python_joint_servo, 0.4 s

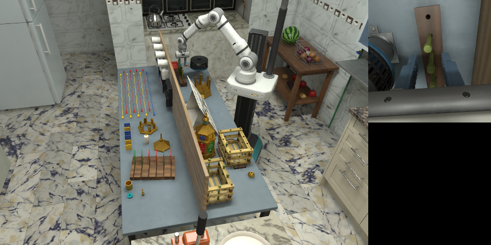R joints 94 40 96 0 44 48, 20 -567 185, 0 1 -100, 61 -80 -1, 34. Torso joints 600. Base. Camera 1992 410 1369, -69 -34 -64, -44 90 0
arm.servo_j([1.643, 0.704, 1.676, 0.005, 0.773, 0.845])
arm.gripper.move(0.034)
torso.move(0.600)
base.move(0.000, 0.000, 0.000)

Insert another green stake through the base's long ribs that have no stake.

arm.servo_j([1.642, 0.713, 1.678, 0.003, 0.757, 0.845])
